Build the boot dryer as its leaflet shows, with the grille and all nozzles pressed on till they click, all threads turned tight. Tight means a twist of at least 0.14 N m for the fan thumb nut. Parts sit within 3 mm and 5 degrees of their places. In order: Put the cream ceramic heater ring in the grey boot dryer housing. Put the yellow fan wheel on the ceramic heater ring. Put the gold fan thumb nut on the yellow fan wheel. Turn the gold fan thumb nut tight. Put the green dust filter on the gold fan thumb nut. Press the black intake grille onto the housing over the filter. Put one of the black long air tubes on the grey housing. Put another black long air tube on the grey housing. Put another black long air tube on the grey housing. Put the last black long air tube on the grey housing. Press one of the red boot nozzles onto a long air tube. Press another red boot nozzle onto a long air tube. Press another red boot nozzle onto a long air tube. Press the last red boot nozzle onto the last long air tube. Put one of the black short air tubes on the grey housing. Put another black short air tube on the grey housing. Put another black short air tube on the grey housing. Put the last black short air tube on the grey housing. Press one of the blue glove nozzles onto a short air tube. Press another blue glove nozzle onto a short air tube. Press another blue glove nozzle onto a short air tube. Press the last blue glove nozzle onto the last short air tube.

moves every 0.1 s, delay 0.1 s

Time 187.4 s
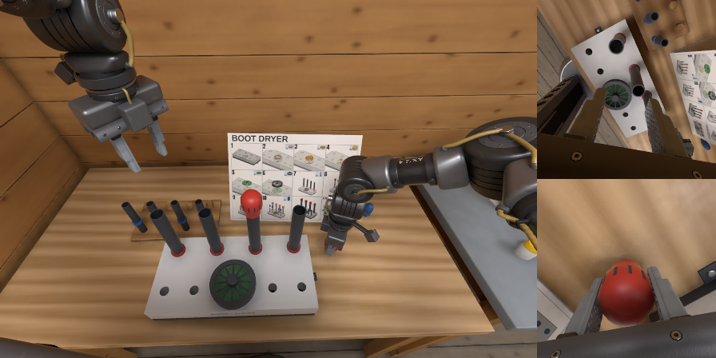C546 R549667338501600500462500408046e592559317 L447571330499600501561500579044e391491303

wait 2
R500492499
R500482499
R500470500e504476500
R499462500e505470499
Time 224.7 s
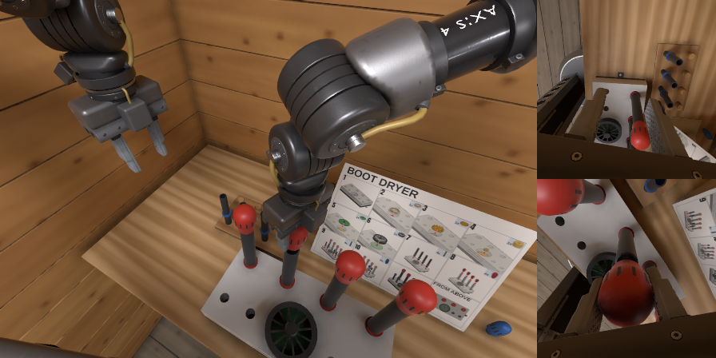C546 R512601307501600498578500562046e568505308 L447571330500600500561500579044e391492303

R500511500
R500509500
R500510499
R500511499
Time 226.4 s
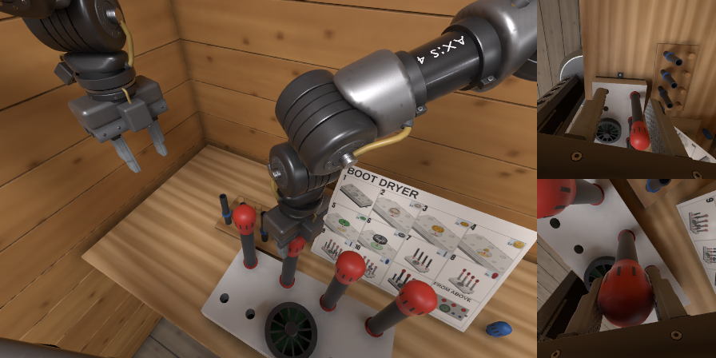C546 R512607307501600499578500562046e567509311 L447571330500600500561500579044e391492303

hold
hold
R500502500
R500504500
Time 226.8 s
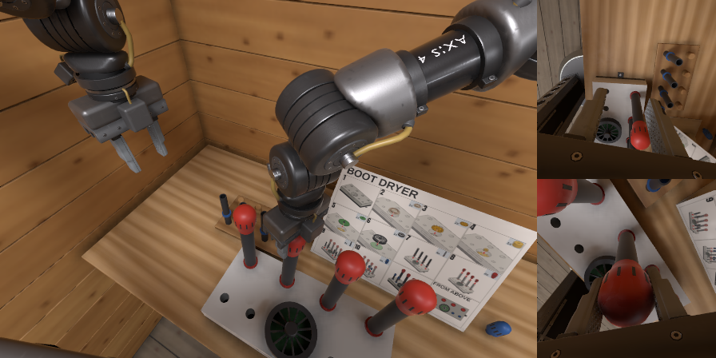C546 R512607307501600499578500562046e567509311 L447571330500600500561500579044e391492303

R500504500
R500503500500500500514
hold
hold
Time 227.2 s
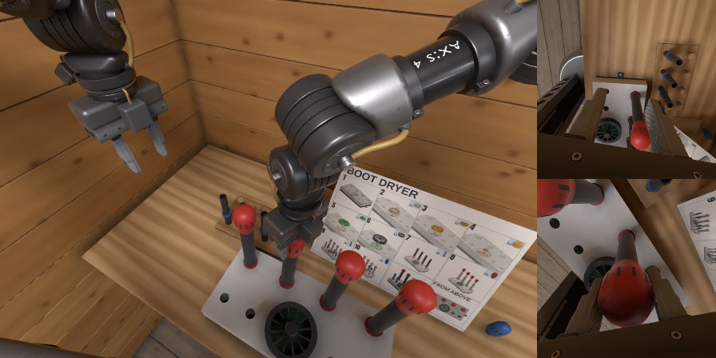C546 R512609307501600499578500562046e566510311 L447571330500600500561500579044e391492303

hold
R500499500
R500491500
R500482500
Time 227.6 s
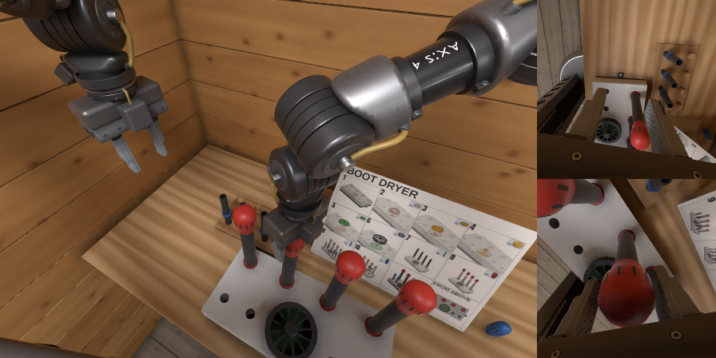C546 R512609307501600499578500562060e566510311 L447571330500600500561500579044e391492303

R500472500
R500465500
R500460506
R501462515e506475483
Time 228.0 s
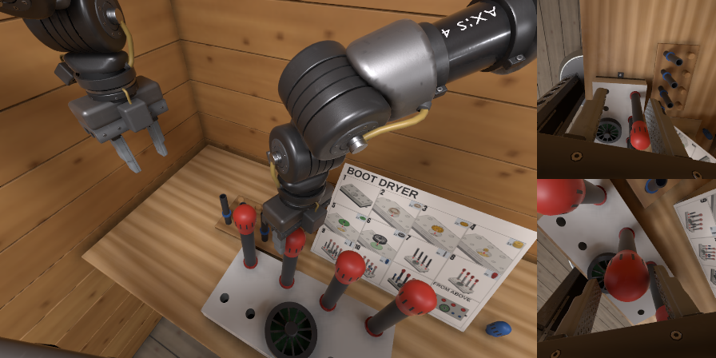C546 R512599307501600499578500562060e569503308 L447571330500600500561500579044e391492303

R501482529
R501506541500500500480
R501524545
R502532544
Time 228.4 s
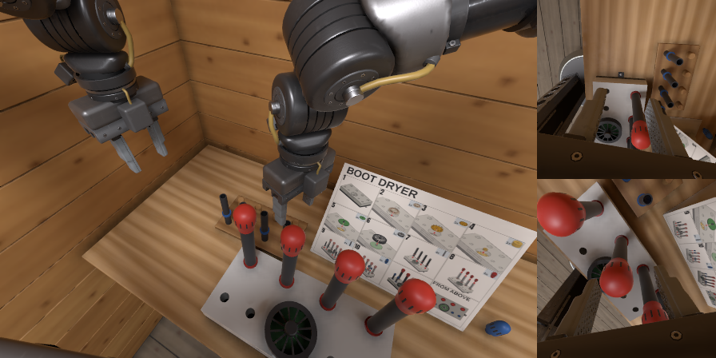C546 R512591318501600499578500562059e569499305 L447571330500600501561500579044e391492304

R502540536
R501544528
R501549520
R501550515
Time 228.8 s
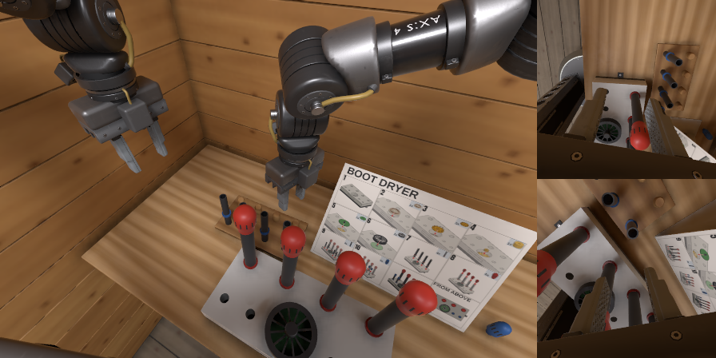C546 R513605332501600498578501562040e566511311 L447571330500600500561500579044e391492303

R501549510
R500543505e494527509
R500535502
R500527500
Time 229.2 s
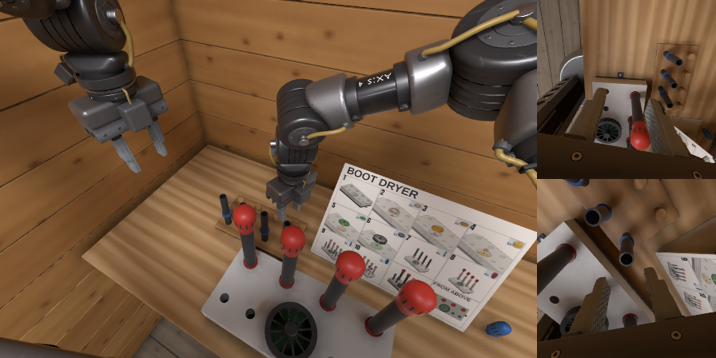C546 R514624337501600498578500562040e563524317 L447571330500600500561500579044e391492303

R500520500
R500514499501500501500
R500507500
hold
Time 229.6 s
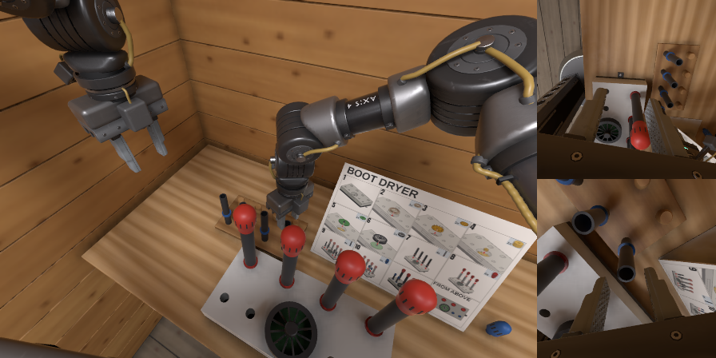C546 R513633338500600499578500562040e562530319 L447571330500600500561500579044e391492303

hold
hold
hold
R500509500
